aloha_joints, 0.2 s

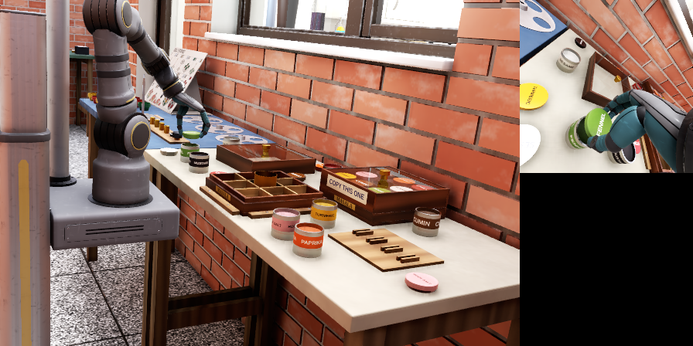R joints -35 -17 20 133 -36 60 97, 299 184 884, 1 0 -100, 91 -41 1, 44, tips 14 10 104, 17 67 105, 3 66 105. Torso joints 400. Base. Camera -254 -1258 1175, 46 85 -25, 89 -45 9
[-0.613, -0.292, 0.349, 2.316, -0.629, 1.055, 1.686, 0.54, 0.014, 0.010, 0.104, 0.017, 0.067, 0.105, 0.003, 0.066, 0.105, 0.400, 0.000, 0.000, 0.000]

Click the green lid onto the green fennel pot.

[-0.613, -0.292, 0.348, 2.315, -0.628, 1.055, 1.686, 0.36, 0.016, 0.039, 0.098, 0.017, 0.050, 0.102, 0.004, 0.056, 0.103, 0.400, 0.000, 0.000, 0.000]
